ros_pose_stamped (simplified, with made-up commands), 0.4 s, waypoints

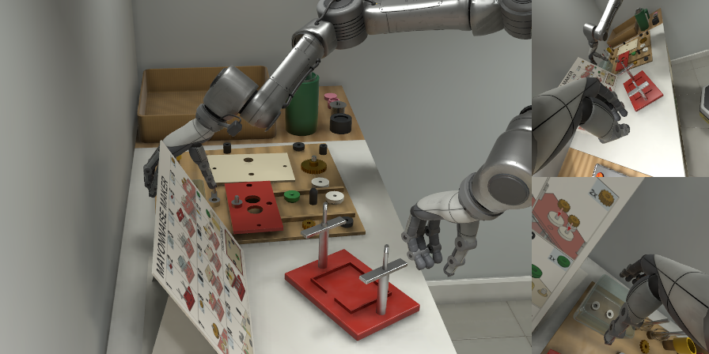R 759 -500 114, 0 -1 -100, 90 -43 0, 104, tips 9 -10 133, 25 112 135, 6 113 135, -11 113 131. L 653 115 248, 0 1 -100, -6 100 0, 14, tips 16 -35 134, 25 -66 135, 6 -66 135, -11 -66 131. Base. Camera 1401 765 925, -49 -72 -49, -83 56 0
right_pose: {position: {x: 0.7587, y: -0.4995, z: 0.1141}, orientation: {x: 0.846, y: 0.533, z: -0.003, w: 0.002}}
right_gripper: {position: 0.1037}
right_thumb: {thumb_x: 0.0087, thumb_y: -0.0101, thumb_z: 0.1330}
right_index: {index_x: 0.0249, index_y: 0.1124, index_z: 0.1349}
right_middle: {middle_x: 0.0065, middle_y: 0.1128, middle_z: 0.1353}
right_ring: {ring_x: -0.0114, ring_y: 0.1132, ring_z: 0.1313}
left_pose: {position: {x: 0.6532, y: 0.1154, z: 0.2483}, orientation: {x: -0.028, y: 1.000, z: 0.002, w: 0.002}}
left_gripper: {position: 0.0141}
left_thumb: {thumb_x: 0.0161, thumb_y: -0.0354, thumb_z: 0.1342}
left_index: {index_x: 0.0245, index_y: -0.0657, index_z: 0.1352}
left_middle: {middle_x: 0.0063, middle_y: -0.0657, middle_z: 0.1353}
left_ring: {ring_x: -0.0112, ring_y: -0.0663, ring_z: 0.1314}
base: {forward: 0.0000, left: 0.0000, turn_left: 0.000}

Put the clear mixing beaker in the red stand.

right_pose: {position: {x: 0.7588, y: -0.4994, z: 0.0815}, orientation: {x: 0.846, y: 0.533, z: -0.004, w: 0.003}}
right_thumb: {thumb_x: 0.0088, thumb_y: -0.0099, thumb_z: 0.1331}
right_index: {index_x: 0.0249, index_y: 0.1122, index_z: 0.1349}
right_middle: {middle_x: 0.0065, middle_y: 0.1127, middle_z: 0.1354}
right_ring: {ring_x: -0.0114, ring_y: 0.1130, ring_z: 0.1314}
left_pose: {position: {x: 0.6534, y: 0.1152, z: 0.2483}, orientation: {x: -0.029, y: 1.000, z: 0.002, w: -0.001}}
left_gripper: {position: 0.0136}
left_thumb: {thumb_x: 0.0158, thumb_y: -0.0358, thumb_z: 0.1343}
left_index: {index_x: 0.0248, index_y: -0.0653, index_z: 0.1357}
left_middle: {middle_x: 0.0063, middle_y: -0.0646, middle_z: 0.1350}
left_ring: {ring_x: -0.0113, ring_y: -0.0662, ring_z: 0.1314}
base: {forward: 0.0000, left: 0.0004, turn_left: 0.001}
